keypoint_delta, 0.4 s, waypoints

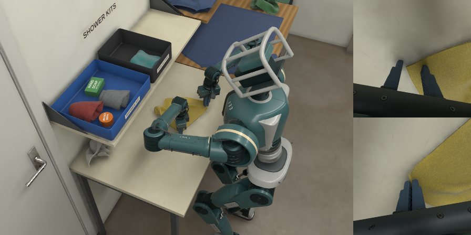R 145 1443 1344, -9 99 -5, -94 -11 -33, 3. L 3 1460 1181, 0 100 7, -19 -7 98, 36. Base. Camera 2255, -1 76 65, 100 1 0

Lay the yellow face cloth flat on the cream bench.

R500500500504500502495499499 L499502502501501493499499504 B500500500
